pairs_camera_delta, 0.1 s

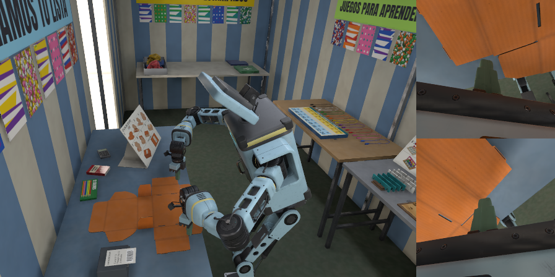R -178 229 1721, -4 87 49, 39 -44 81, 0. L -85 428 1345, -3 90 43, 40 -38 83, 0. Base. Camera 1041, 4 -89 -46

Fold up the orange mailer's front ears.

R: position x=+14 y=+10 z=+14 rotation rx=+1.1 ry=+0.5 rz=+0.3 | L: position x=+15 y=+13 z=+7 rotation rx=-0.9 ry=+0.2 rz=-0.6
